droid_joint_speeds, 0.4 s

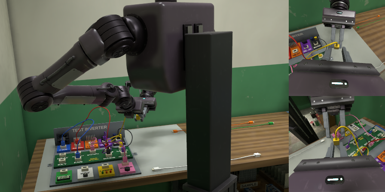R joints 58 60 -89 91 -60 44 4, 356 -159 1012, -36 79 -49, 91 42 0, 17. L joints 52 33 -100 119 -8 -37 61, 341 -130 1037, 33 -72 -61, -91 -42 0, 34. Torso joints 905. Base. Camera -612 840 1442, 66 -71 -23, -74 -67 -5

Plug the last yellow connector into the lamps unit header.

[0.00, 0.00, 0.00, 0.00, 0.00, 0.00, 0.00, 1.00, 0.25, -0.42, 0.39, -0.12, -1.51, -0.20, 1.16, 0.69, -0.001, 0.000, 0.000, 0.000]
